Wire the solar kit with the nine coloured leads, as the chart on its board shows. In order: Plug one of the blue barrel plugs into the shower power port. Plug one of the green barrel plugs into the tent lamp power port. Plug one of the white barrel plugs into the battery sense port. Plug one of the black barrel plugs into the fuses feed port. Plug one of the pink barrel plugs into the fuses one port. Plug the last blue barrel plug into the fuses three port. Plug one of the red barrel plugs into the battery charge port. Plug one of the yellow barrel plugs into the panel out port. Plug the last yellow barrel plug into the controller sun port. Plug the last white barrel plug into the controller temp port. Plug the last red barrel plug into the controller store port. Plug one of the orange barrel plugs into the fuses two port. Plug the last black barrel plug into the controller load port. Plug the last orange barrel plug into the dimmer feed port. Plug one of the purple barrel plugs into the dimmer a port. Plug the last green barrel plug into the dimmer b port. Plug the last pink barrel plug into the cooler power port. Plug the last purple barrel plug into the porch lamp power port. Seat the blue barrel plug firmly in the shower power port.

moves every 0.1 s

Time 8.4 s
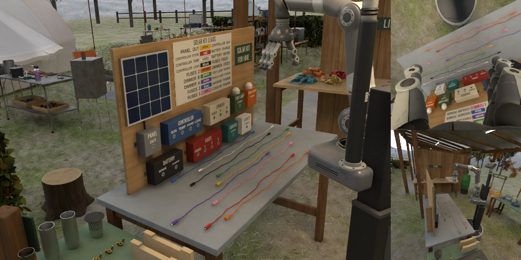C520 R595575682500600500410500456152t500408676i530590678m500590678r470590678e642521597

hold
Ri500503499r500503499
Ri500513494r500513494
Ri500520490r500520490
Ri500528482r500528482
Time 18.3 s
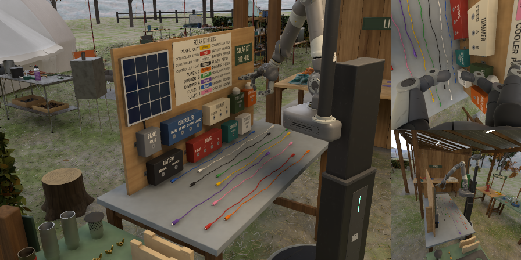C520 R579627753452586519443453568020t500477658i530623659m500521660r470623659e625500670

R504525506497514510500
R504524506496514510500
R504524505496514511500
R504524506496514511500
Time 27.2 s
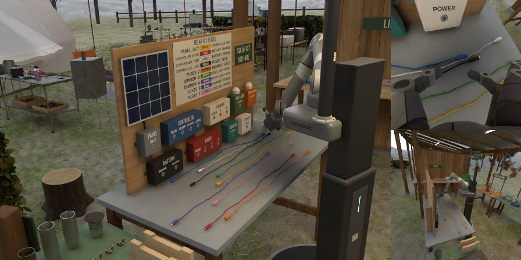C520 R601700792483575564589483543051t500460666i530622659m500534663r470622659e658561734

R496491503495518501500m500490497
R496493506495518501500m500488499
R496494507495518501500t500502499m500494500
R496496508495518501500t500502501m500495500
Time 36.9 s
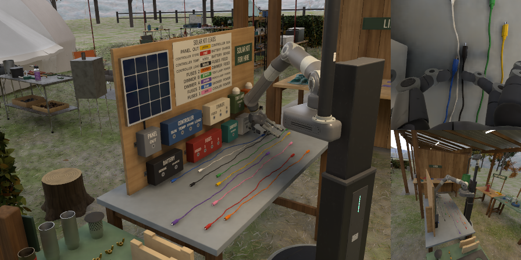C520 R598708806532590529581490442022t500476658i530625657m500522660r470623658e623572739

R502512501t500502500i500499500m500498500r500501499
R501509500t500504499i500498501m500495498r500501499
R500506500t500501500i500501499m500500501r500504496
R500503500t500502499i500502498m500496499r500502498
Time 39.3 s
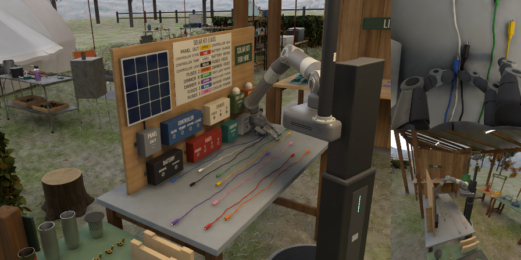C520 R599712806532590529582489444005t500484659i530600674m500513661r470612666e623576740

hold
hold
R502496499
R504488497502499501500
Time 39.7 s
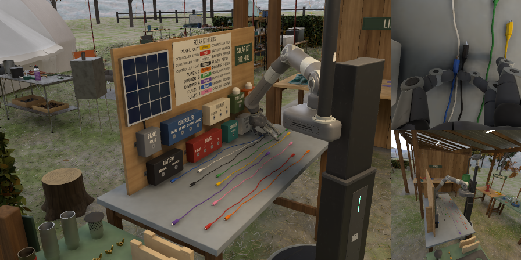C520 R599711805532590529582489444005t500484659i530598675m500513661r470608669e623575740

R507479495504496503500i500500499r500492505e515472495
R509473492505492506500t500512493m500481489r500492505
R509472489506489507500t500509494i500499500m500485491r500491504
R507473486507487508500t500508495i500496502m500487493r500492504
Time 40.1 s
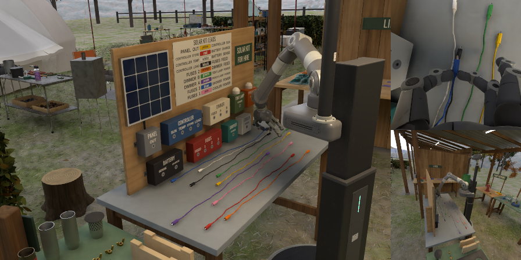C520 R602701802521590538588499453005t500484659i530598675m500513661r470600674e631560736

R504476483508485507500t500509494m500485491e530467486
R501480480508485506500t500511494i500497501m500483490r500497501e537478488
R498484478508484506500t500512492m500481488e538487490
R495487478508484505500t500513492m500479487e539493491
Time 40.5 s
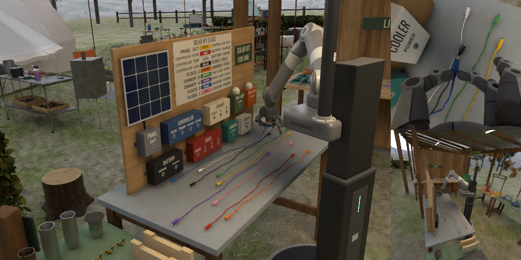C520 R602691792500585553597514479005t500484659i530594677m500513661r470594676e646548731

R492490477508484504500t500515491m500477485
R491493476508483503500
R490496476507483502500
R488498477507483501500
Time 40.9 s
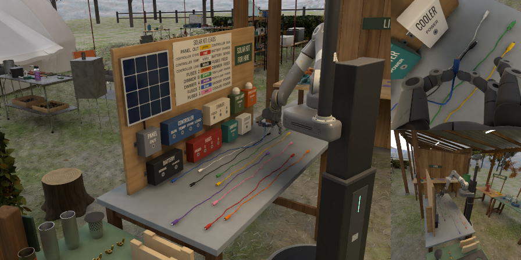C520 R598688782482578559598518506005t500484659i530594676m500513661r470594676e660550728

R486500477506482500500
R486501478506482499500
R484503479505482498500
R481504481503482497500
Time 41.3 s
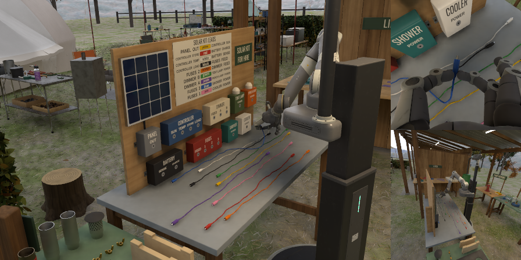C520 R591688772468574559593514534005t500484659i530594676m500513661r470594676e666554728

R479505485502483495500
R477507490501483494500
R474509496500483494500
R473510501499483494500
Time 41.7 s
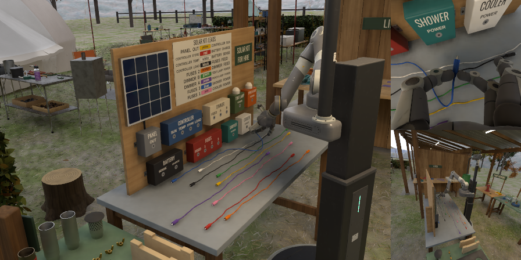C520 R581691768460576552584506555005t500484659i530594676m500513661r470594676e659554731

R474511507498483493500
R474511512497484493500
R475512515495485492500
R476512517495486492500
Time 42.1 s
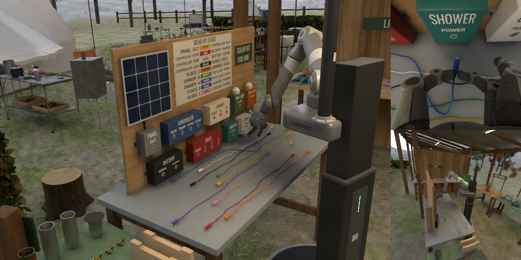C520 R568698773458584536566501575005t500484659i530594676m500513661r470594676e643553733

R478509517496489494500
R482508514497494497500
R487506510499498499500
R492505507500499499500t500513491m500479487
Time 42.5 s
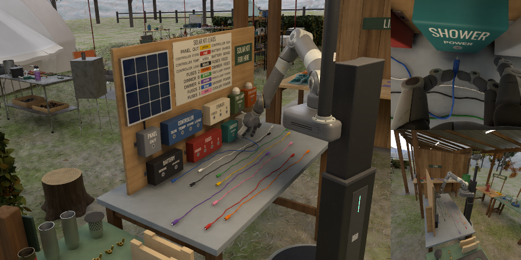C520 R561701778459586529559500581005t500484659i530594676m500513661r470594676e632555734

R496502504t500510494i500498501m500484491r500499501
Rt500507495m500488494
Ri500499500
Ri500501500
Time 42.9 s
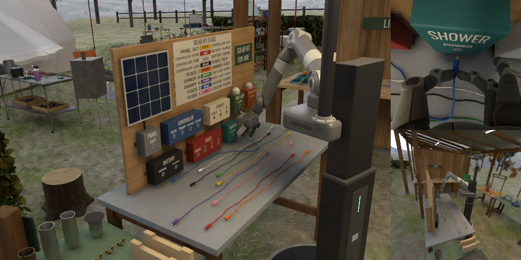C520 R560702779459587529558500581005t500484659i530592677m500513661r470593677e630555734

Rm500488493r500501500
hold
hold
R496500502
R493500504
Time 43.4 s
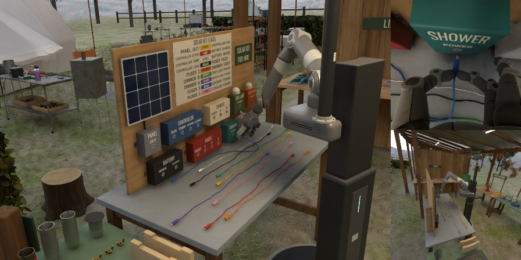C520 R560702779459587529559500581005t500484659i530594677m500513661r470594677e629556734

R493500504500501500500
R495499503
R497499502
R498499502
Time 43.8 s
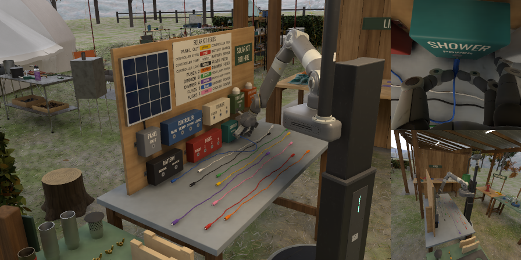C520 R557701781460587530559500580005t500484659i530594677m500513661r470594677e627556734

hold
hold
Rt500508495i500500499m500487492
Rt500509495m500484491r500500499
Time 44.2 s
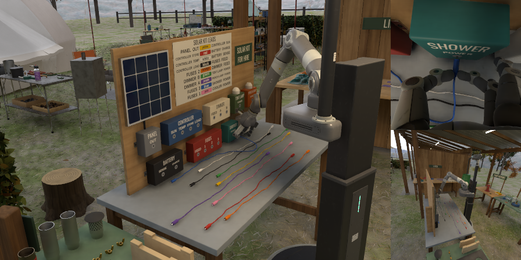C520 R557701781460587530559500581005t500484659i530594677m500513661r470594677e627556734

Rt500512493i500502499m500480488r500501499
R499499501t500516489m500473481
R499498503t500519487i500501500m500471478
R499498504m500469477
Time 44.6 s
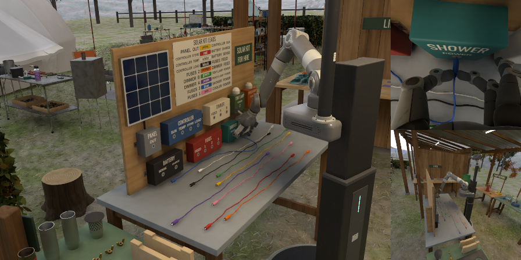C520 R557701781460587529559500581005t500484659i530596676m500513661r470595676e626555734

R498498504
R498498505
R497499506t500520486
R496499505
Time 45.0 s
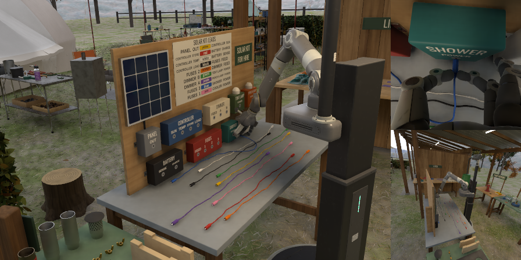C520 R557701782460587529559500581005t500484659i530595676m500512661r470595676e626555734

R495499506
R495499506
R495499505
hold
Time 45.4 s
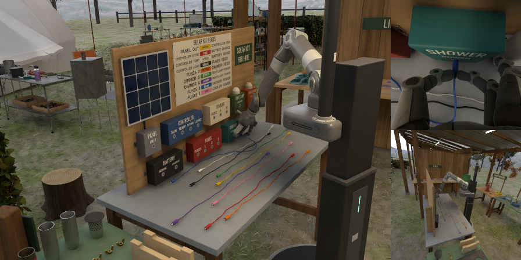C520 R556700783460587529559500581005t500484659i530595676m500512661r470595676e625556734

hold
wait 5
R498499503t500511494m500483490
R500499502t500499500m500499500
Rt500498500m500501500
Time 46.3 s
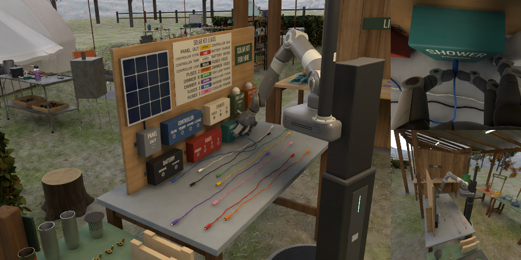C520 R556700783460587529559500581005t500484659i530595676m500512661r470595676e626555734

R500499501t500497500m500503500
Rt500496500m500505500
R501500499t500493500i500508496m500509500r500508496
R502498498t500495499i500517491m500507499r500516491
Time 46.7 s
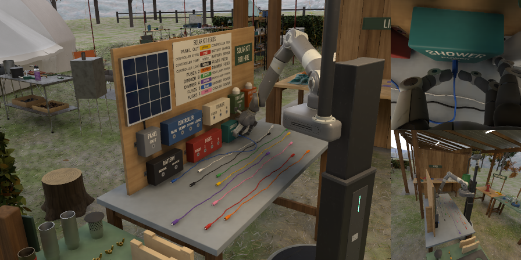C520 R556700783460586530559500581011t500481659i530595676m500515661r470595676e626555734

R503496497t500497499i500517490r500517491
R506493495500499500500i500516490r500516490
R510491492500498500500i500518488r500514490
R514488485501496500500i500521486r500511491
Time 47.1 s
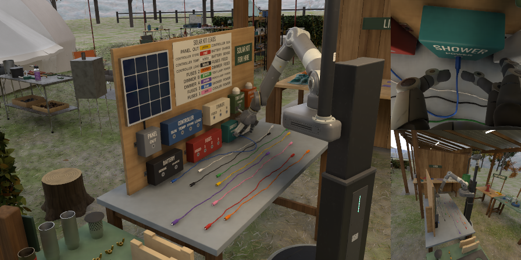C520 R557698780459587528558500582021t500477658i530604672m500521660r470614665e629552733

R514486476501493500500i500518485r500508493
R510484466501489499500i500509493m500499500r500505496
R506485458501487499500t500501500i500503497
R498488454501485499500
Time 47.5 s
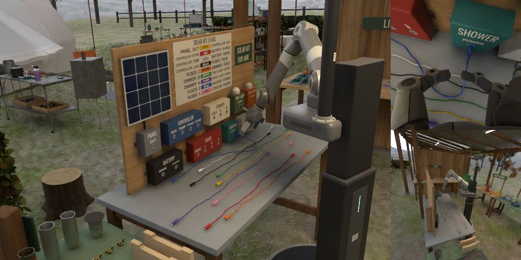C520 R563692768456586525547498588021t500477658i530626656m500521660r470625657e637545729

R491491453501483499500i500499501
R486494455501482499500
R482497457500482499500
R480499459500482499500
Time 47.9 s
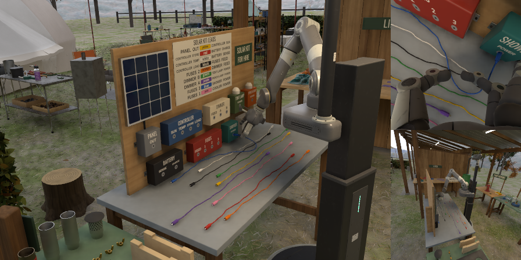C520 R557688745452587513519495598019t500477658i530625656m500520660r470625657e636541727

R479499461501482499500
R478500462501482499500
R478500462501482499500
R479500462501482499500
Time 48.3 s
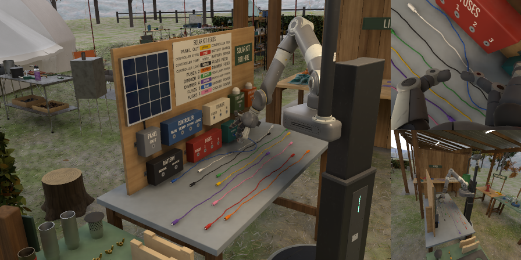C520 R548688727452587502491493599019t500477658i530625657m500520660r470625657e627540726

R480499463501483499500
R479500463501483499500
R478500462501482499500
R478500461501482499500
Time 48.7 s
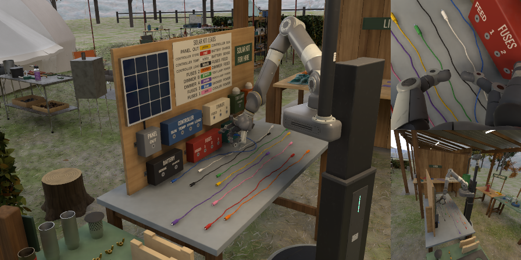C520 R539688710454588491464491593019t500477658i530625657m500520660r470625657e616539723

R478500460501482499500
R477500458501483499500
R476502457501483499500
R476506458501484499500
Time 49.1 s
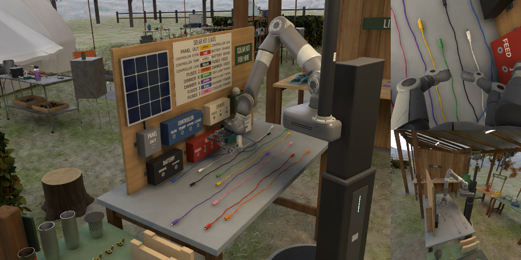C520 R529688691459589481440490580019t500477658i530625657m500520660r470625657e601539718

R478510461501486500500
R482515468501488500500
R487519476501490499500
R492521486500494500500
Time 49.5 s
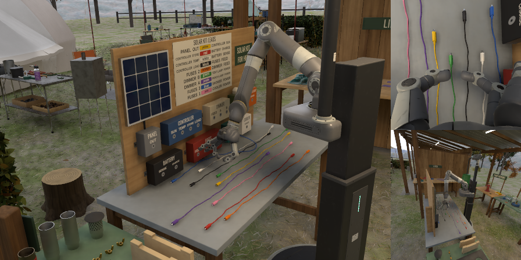C520 R521695676465590475426490566019t500477658i530625657m500520660r470625657e586544713

R497520494500497500500
R500516499
R500511500
R500506500
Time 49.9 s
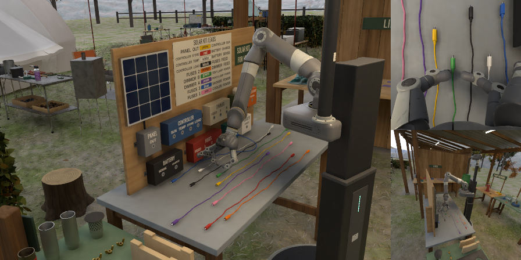C520 R520702674465590474424490564019t500477658i530625657m500520660r470625657e582551714

hold
hold
hold
hold
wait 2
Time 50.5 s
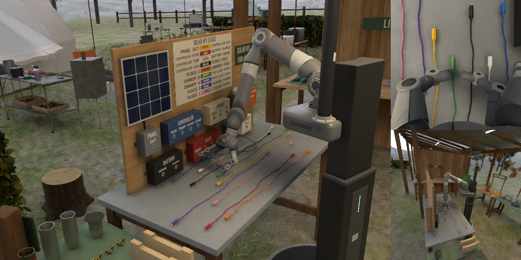C520 R520703674465590474424490565019t500477658i530625657m500520660r470625657e582551714

R499504499500502500500t500499500m500501500
R498508498500505500500
R498512497500508500500
R499515496500510500500t500501500m500499500
